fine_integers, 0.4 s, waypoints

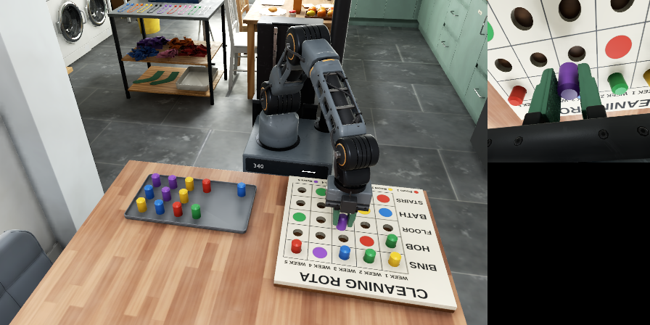R 528 217 1023, 0 -1 -100, -3 100 -1, 23. Base. Camera 1215 131 1665, -79 -18 -59, -21 98 -1
52811,21719,102319,483,-31396,110,2274,0,0,0

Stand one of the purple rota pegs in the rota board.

52846,22727,100784,481,-31413,24,0,2,-1,-1
